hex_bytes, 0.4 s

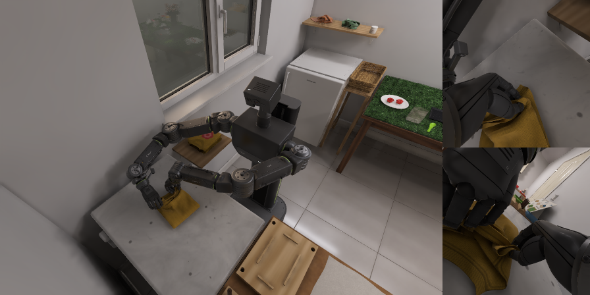R -333 954 532, 21 95 -23, 64 -32 -70, 1, tips 13 35 103, 18 49 105, 3 48 105, -11 44 103, -24 45 92. L -255 953 622, 21 97 -11, 87 -24 -44, 2, tips 13 -34 103, 17 -48 105, 3 -49 104, -10 -44 103, -23 -46 92. Base. Camera 1843, -2 72 69, 100 3 0

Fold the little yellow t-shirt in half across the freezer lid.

7EF7957EA7B87F77FEFF08008008008008008008008008008008008008008008008207A57FF7F98177A8FFF800800800800800800800800800800800800800800800800800800
